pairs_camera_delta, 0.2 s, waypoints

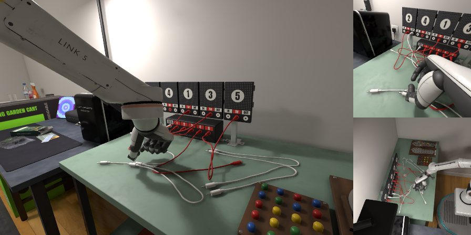R -130 130 598, -38 81 45, 42 -28 86, 2, tips 25 49 154, 26 83 156, 9 62 106, -14 57 94, -30 55 85. Base. Camera 1097, -6 -96 -28

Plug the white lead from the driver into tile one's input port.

position x=-38 y=+3 z=+6 rotation rx=-0.1 ry=-5.1 rz=-0.6 grip=+1 thumb thumb_x=+0 thumb_y=-1 thumb_z=+0 index index_x=+0 index_y=+1 index_z=+0 middle middle_x=+0 middle_y=+0 middle_z=-1 ring ring_x=+0 ring_y=+0 ring_z=+0 little little_x=+0 little_y=+0 little_z=+0 | base forward=+0 left=+0 turn_left=+0.0
